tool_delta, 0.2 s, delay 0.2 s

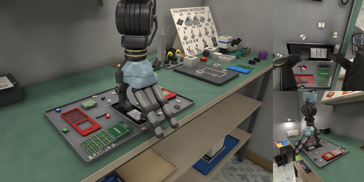R -1 330 512, 1 100 0, 66 0 -75, 47, tips 0 -36 158, 30 124 158, 0 34 161, -30 124 157. Camera 345, 0 44 90, 100 0 0

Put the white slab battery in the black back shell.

R500500496500500500487t500504500i500501499m500495499r500501499
